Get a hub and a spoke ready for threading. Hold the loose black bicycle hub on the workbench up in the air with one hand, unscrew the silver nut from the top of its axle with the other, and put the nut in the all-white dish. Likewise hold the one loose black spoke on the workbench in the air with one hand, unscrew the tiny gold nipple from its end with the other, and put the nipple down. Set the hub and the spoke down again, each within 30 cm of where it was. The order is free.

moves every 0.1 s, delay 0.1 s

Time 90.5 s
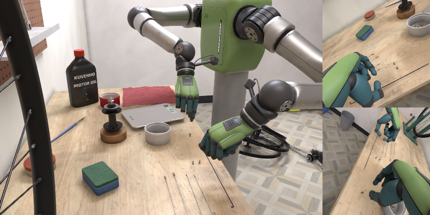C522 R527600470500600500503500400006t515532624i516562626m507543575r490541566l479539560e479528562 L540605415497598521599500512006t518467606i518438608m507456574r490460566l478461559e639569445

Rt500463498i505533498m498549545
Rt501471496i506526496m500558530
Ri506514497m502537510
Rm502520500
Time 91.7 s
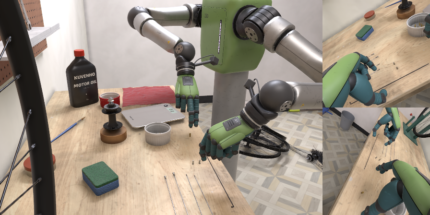C522 R527600470500600500503500400096t516488623i523606624m506606625r490541566l479539560e479528562 L540605415497598521599500512044t517492624i514410626m507456574r490460566l478461559e639569445

Lt499509498
hold
hold
R494496503499502498500t499509501i500496501m500496500e493510510 L493496504500503500500t500492501i500510501
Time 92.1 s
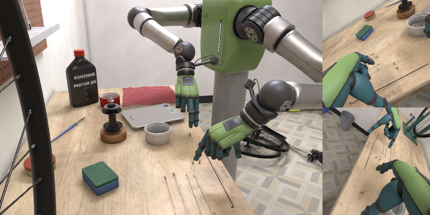C522 R527600470500600500503500400096t516488623i523606624m506606625r490541566l479539560e479528562 L540605415497598521599500512071t515511623i515395624m507456574r490460566l478461559e639569445

R486491506497506495500t499515501i500490501m500490500e487521521 L486492509499506501500t500486501i500515501
R477487509494510492500t500515501i500488501m500488500e483530533 L478487515498508501500t500485501i500516501
R471483511493512489500t500513500i500488500m500488500e482528539 L472484519498511501500t500488500i500514500
R466482513492514487500t500513500i500489500m500488500e483519543 L466481523497513501500t500487500i500514500
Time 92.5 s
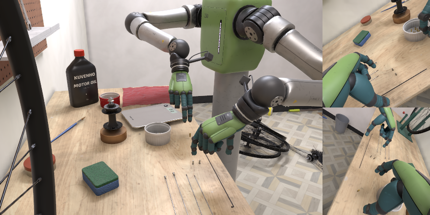C522 R520595472509599493493494400077t515503624i523594626m506595625r490541566l479539560e472539574 L533600420498598520600502502049t515497624i515411625m507456574r490460566l478461559e634564439

R463482515491516486500t500514500i500489500m500488500 L463478525497515501500t500486500i500513500
R466485515491516486500t500507500i500489500m500488500 L465479524498514501500t500488500i500512500
R468490513492514488500t500504500i500489500m500489500 L467481522498513502500t500490500i500510500
R473494511493512490500t500502500i500495500m500495500 L473484518498511502500t500491500i500504500e476462482
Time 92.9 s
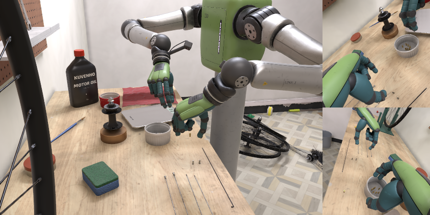C522 R507588477524595478471486405051t515516624i523582626m506582625r490541566l479539560e467544589 L520593429501599516598502483028t515483624i515426625m507456574r490460566l478461559e625553429

R479497509494510492500i500496500m500496500 L480488513499508501500t500499500i499500500e480481489
R484499507495508493500t500499500i500499500m500499500 L484490510500506501500t500498499i500505499m500501499r500500499l501499499e482506495
R485499506496507493500t500501500i500498500m500498500r500500499l500500499 L484491510499506501500t500498500i500502500m500500501r500499500l501500500e480521498
R483500507496507493500t500502500r500499500 L482490513499507501500t500498500
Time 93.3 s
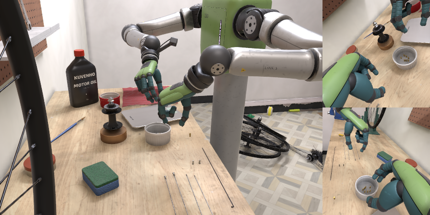C522 R498586481532588466454482413043t515517624i523575626m506575625r490541566l479539560e466550600 L510587435501599514595503469019t515478624i515431625m507456573r490460566l479461559e615545424

R476500510494511491500i500498500r500500499 L475486517498510501500t500494499i500504499m500500499r500500498l500500499
R468501514492515487500i501500500r500500501 L466481522498513501500t499500500i500499500m499500500r500501500l500500501
R464502516490516485500l500500501 L462478526497515501500t500496500i500503500m499500499r500500499l500499500
R464502516490517485500i500501500e510524530 L461477526497516501500t500500501i500498501m500500501r500500501l500500501
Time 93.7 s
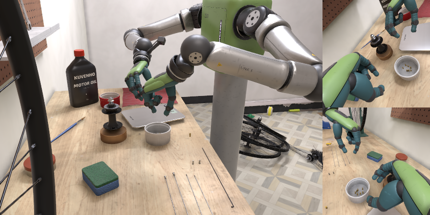C522 R488586485537580453438483423040t515519624i523574626m506574625r490540565l479539559e467557610 L499581442502599511589504455013t515473624i515435624m507456573r490460565l479461559e599558424

R465501515490517486500e511522526 L462477526497515502500t500497500i500502500
R464501515490517486500 L462477526497515502500t500501500i500499500m500500501
R465502515490517486500 L463478525497515501500
R466503514491517485500 L463478525497515501500
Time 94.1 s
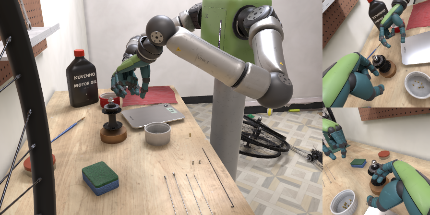C522 R472586491538563432418489444040t515519624i524574626m506574625r490540566l479539560e472567622 L483571453502600506576503436012t515472624i516434625m506456574r490460566l479461560e572562427

R471507509491517485500 L467481523498513502500
R477511501490516486500 L472483520498511502500
R487518491491515488500 L476486516498510501500
R495523484493513489500 L480489513499508501500
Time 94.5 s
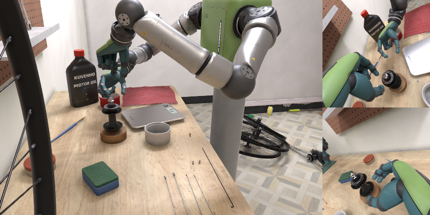C522 R458589493530542414405504469040t515519624i524575626m506574625r490540566l479539560e483584624 L467562464500600502560501420014t515474624i516433625m506456574r490460566l479461560e547556435

R501523481494511491500 L486492510499506501500
R504520482495509493500e526528477 L490494507499504500500
R503515486496507494500e520519482 L495497504
R502511490497505496500 L498499501
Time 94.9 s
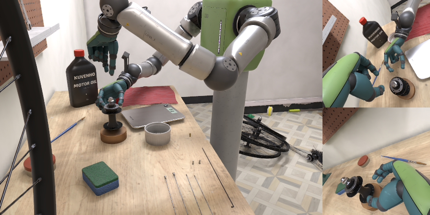C522 R458597487522532408403514482040t515519624i524575626m506574625r490540566l479539560e492594616 L461559468500600500553500415014t515474624i516433625m506456574r490460566l479461560e542553438

R502506495499503498500 L500500499500500501500
hold
L500500500
hold
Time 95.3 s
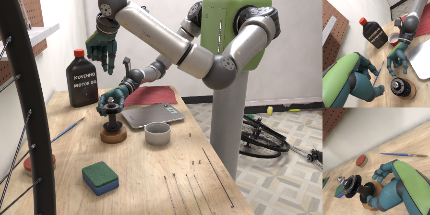C522 R458600484518529406402517486040t515519624i524575626m506574625r490540566l479539560e496598613 L460558468500600500553500415014t515474624i516433625m506456574r490460566l479461560e541553438

R500500498
R501500494
R502500488
R503500483
R503500479
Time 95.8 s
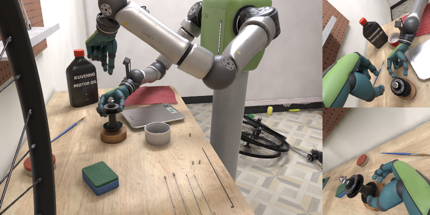C522 R459600481518529406403517486040t515519624i524575626m506574625r490540566l479539560e497598610 L460558468500600500553500415014t515474624i516433625m506456574r490460566l479461560e541553438

R503500479
R503500480
R502500483e500498484
R502500487t500503500i500496500m500497500
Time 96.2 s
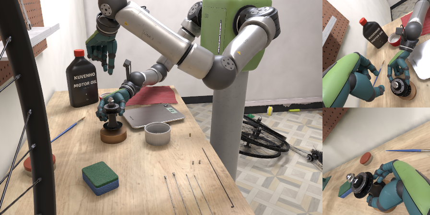C522 R460600472519529406403517486040t515519624i524575626m506574625r490540566l479539560e498599601 L460558468500600500553500415014t515474624i516433625m506456574r490460566l479461560e541553438

R501500492t500505500i500494500m500495500
R501500494i500494500m500495500
R500500496t500504500i500494500m500495500
R500500497t500504500i500494500m500495500
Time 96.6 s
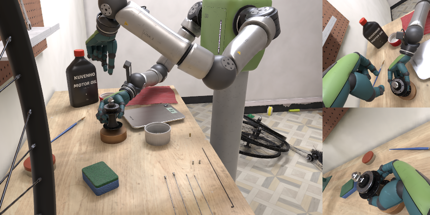C522 R461600468518529406402517486030t515524624i524568626m506569625r490540566l479539560e498598596 L460558468500600500553500415014t515474624i516433625m506456574r490460566l479461560e541553438

R501500497t500504500i500494500m500495500
R501500497t500504500i500494500m500495500
R501500497t500505500i500494500m500495500
R500500497t500505500i500494500m500494500
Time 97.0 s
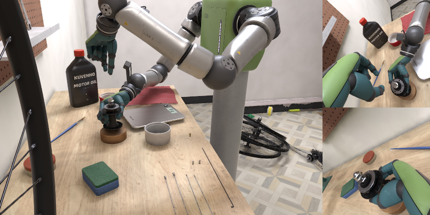C522 R461600467518529406402517486021t515527624i524562626m506564626r490540566l479539560e498598595 L460558468500600500553500415014t515474624i516433625m506456574r490460566l479461560e541553438

R500500497t500505500i500494500m500499500
R501500498t500505500i500493500
Rt500501499i500496499m500498499
Rt502512496i498493497m500492497r500500498l500501498
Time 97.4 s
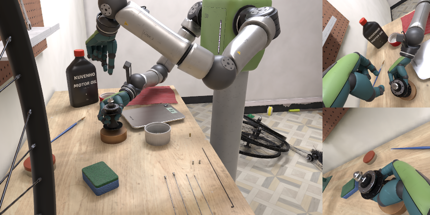C522 R461600466518529406402517486013t514531625i524556627m506562626r490540566l479539560e499598595 L460558468500600500553500415014t515474624i516433625m506456574r490460566l479461560e541553438

Rt503524491i497488494m499487495r500500497l501500497
Rt504531487i497486493m499485493l501500497
Rr500500497l501501497
R500500500r500500497l501500497
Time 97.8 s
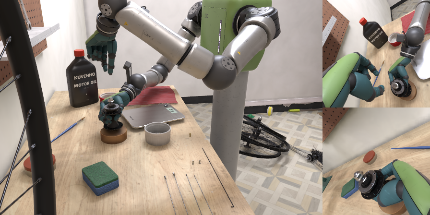C522 R461600466518529406402517486006t515534623i523552624m506558625r490540564l479539557e499598594 L460558468500600500553500415014t515474624i516433625m506456574r490460566l479461560e541553438

Rl500500498
Ri497489496r500500497l500500498
hold
Rr500501497l500501498
hold
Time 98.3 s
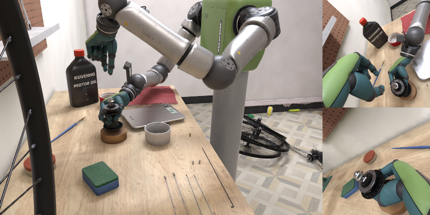C522 R461601465518529406403517486005t515535623i524553625m507558625r490540559l479540554e499598594 L460558468500600500553500415014t515474624i516433625m506456574r490460566l479461560e541553438

R500498500
R500496500t505527488i496488494r500501498l500501498
R500493500
R500491500
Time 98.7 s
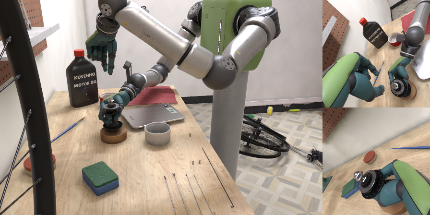C522 R461600465518529406403518486004t514536623i523553624m507557625r490541557l478541552e499598594 L460558468500600500553500415014t515474624i516433625m506456574r490460566l479461560e541553438

R500489501r500501499
R500486501
R499481501e491493500
R500478500e490492499
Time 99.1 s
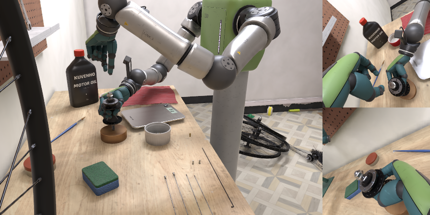C522 R461593466518529406402517486003t514537622i523553624m507557625r490542556l478541551e496596594 L460558468500600500553500415014t515474624i516433625m506456574r490460566l479461560e541553438

R500480499499500500500e493494498
R501482498
R500488499
R500491499499500500500t505525490i498487495m499487493
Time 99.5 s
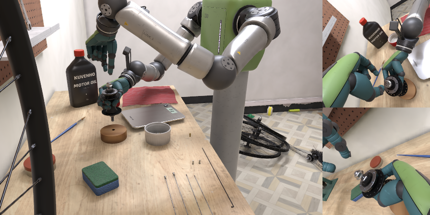C522 R461586465518528406402517486003t514537622i523553624m507557625r490542556l478541551e494594593 L460558468500600500553500415014t515474624i516433625m506456574r490460566l479461560e541553438

hold
hold
hold
R500499500 L500505500
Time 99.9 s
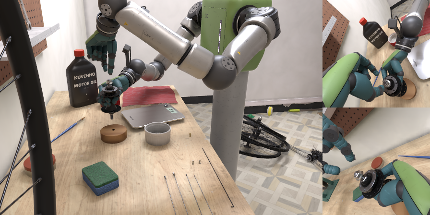C522 R461585465518527405402517486003t514537623i524553624m508557624r490542556l478541551e494594593 L460558468500600500553500415014t515474624i516433625m506456574r490460566l479461560e541553438

L501510499501500500500
Rt506525489m497487493r500501499 L501513498
L501513498501500499500
L501512499502500499500
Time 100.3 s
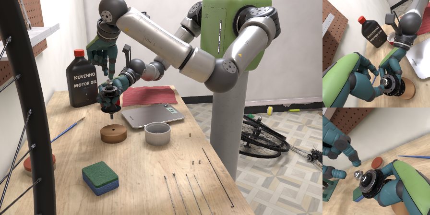C522 R461585465518527405402517486003t514537623i524553624m507557624r490543556l478541551e494594593 L461563467500600501553501415014t515474624i516433625m506456574r490460566l479461560e543555438

L500511498
L498507493
L496502489
L499500487
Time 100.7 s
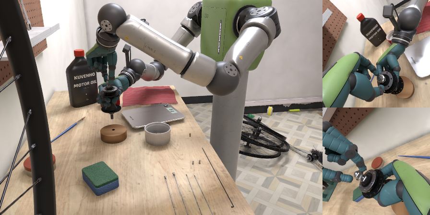C522 R461585465518527405402517486003t514537623i524553624m507557625r490543556l478541551e494594593 L460566464501600503553502415014t515474624i516433625m506456574r490460566l479461560e544557438

L503500488
L507500490
L509500493i499500500
L510500497
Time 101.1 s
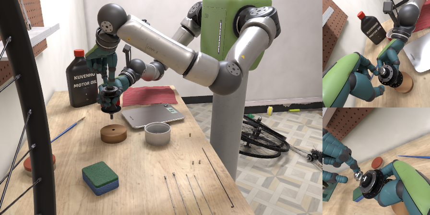C522 R461585465518527405402517486003t514537623i524553624m507557625r490543556l478541551e494594593 L462566460500600503553502415014t515474624i515433625m506456574r490460566l479461560e545557437

R500499501500500499500t508525489 L511500502
R500499500 L510500506
L507500508
L502500510
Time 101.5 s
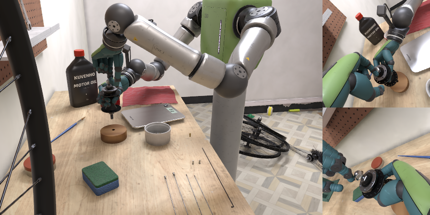C522 R461585465518527405403518486003t515537623i524553624m507557625r490543555l478541551e494594593 L466566462501600503553502415013t515473624i515434625m506456574r490460566l479461560e549558435

L499500511
L495499510i500497501
L491500507
L489500503i500497501
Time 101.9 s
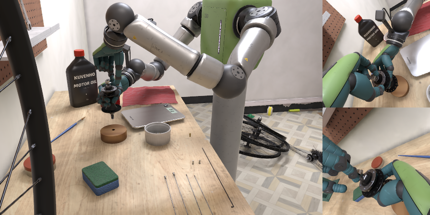C522 R461585465519527405403518486003t515537622i524554625m507557625r490543555l478541551e494594593 L465566466501600503553502415014t515473624i515432626m506456574r490460566l479461560e547559437

L490500499i499499500
L491500495
L493500492
L497500490i500501500
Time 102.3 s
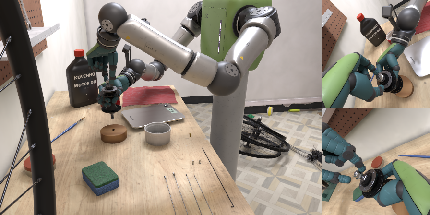C522 R461585465518527405403518486003t515537622i524554625m507557625r490543555l478541551e494594593 L461566464501600503553502415015t515473624i515430626m506456574r490460566l479461560e544557438

Rt506524490m498486492 L501500489i500502499
L506500490
L509500493i500503499
L510500497
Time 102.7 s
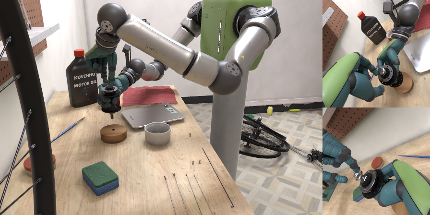C522 R461585465518527405403518486003t514537623i523553624m504557625r490543555l478541551e494594593 L462566460500600503553502415015t515473624i515432625m506456574r490460566l479461560e545557437

L511500502
L510500506
L507500509i500498501
L503500510
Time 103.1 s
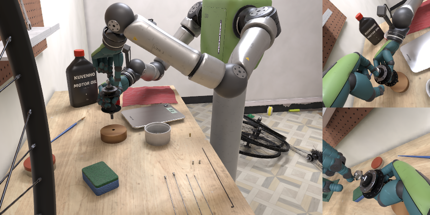C522 R461585465518527405403518486003t514537623i523553624m503557624r490543555l478541551e494594593 L466566461500600503553502415013t515474624i515435625m506456574r490460566l479461560e549558436

L499499511i500496501
L494499510
L491500507i499496501
L490500502
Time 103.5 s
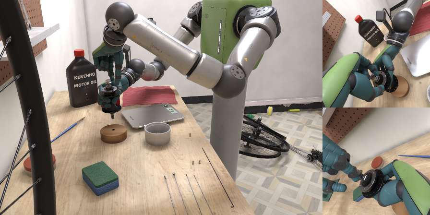C522 R461585465519527405403518486003t514537623i523553625m503557624r490543555l478541551e494594593 L465566466501600503553502415014t515473624i516433625m506456574r490460566l479461560e548559436

L490500499
L491501495
L493500492
L497500490
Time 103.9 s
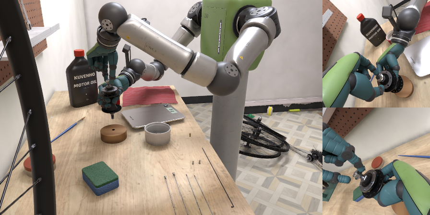C522 R461585465518527405403518486003t514537623i523553625m503557624r490543555l478541551e494594593 L461566465501600503553502415015t515473624i515431626m506456574r490460566l479461560e544558438

L501500490i500501499
L505500490i500502499
L508500493i500503499
L511500497
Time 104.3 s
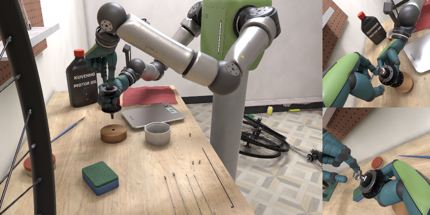C522 R461585465518527405403518486003t514536623i523552624m503557624r490543555l478541551e494594593 L462566460500600503553502415015t515474624i515432625m506456574r490460566l479461560e546557437

L512500501i500502500
L510500506i500501500e509501495
L507500509
L503500511i500498500
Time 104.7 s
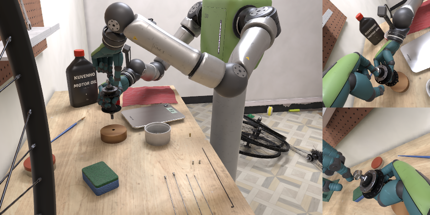C522 R461585465518527405403518486003t514537623i523552624m503557624r490543555l478541551e494594593 L466566462501600503553502415013t515474624i515435625m506456574r490460566l479461560e549558435

Ri497487494m502486492 L499500511i500497501
L495499510
L491499508i499496501
L488500505i499497500
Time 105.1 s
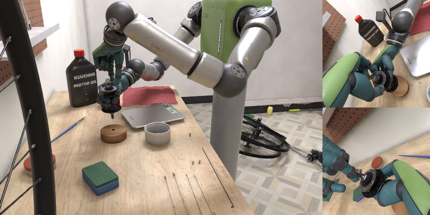C522 R461585465519527405403518486002t515537623i523553624m507556624r490543555l478541551e494594593 L465565466501600503553502415014t515473624i515433626m506456574r490460566l479461560e548558436

L488500503i499498500
L492500501
Li500501500
L500500500
